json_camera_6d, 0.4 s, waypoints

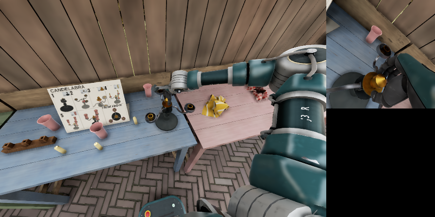R 25 -49 652, 0 67 74, -28 -71 65, 39, tips 15 20 124, 21 74 125, 4 74 126, -13 75 122, -28 77 110. Base. Camera 661, 0 -68 -74
{"arm": {"position": [0.025, -0.049, 0.652], "rotation": [-0.961, 0.207, -0.183, -0.277, -0.710, 0.648], "gripper": 0.039, "thumb": [0.015, 0.020, 0.124], "index": [0.021, 0.074, 0.125], "middle": [0.004, 0.074, 0.126], "ring": [-0.013, 0.075, 0.122], "little": [-0.028, 0.077, 0.110]}, "base": [0.000, 0.000, 0.000]}

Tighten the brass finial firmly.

{"arm": {"position": [0.026, -0.050, 0.653], "rotation": [-0.859, 0.375, -0.348, -0.511, -0.642, 0.572], "gripper": 0.039, "thumb": [0.015, 0.020, 0.124], "index": [0.021, 0.074, 0.125], "middle": [0.004, 0.074, 0.126], "ring": [-0.013, 0.075, 0.122], "little": [-0.028, 0.077, 0.110]}, "base": [0.000, 0.000, 0.000]}
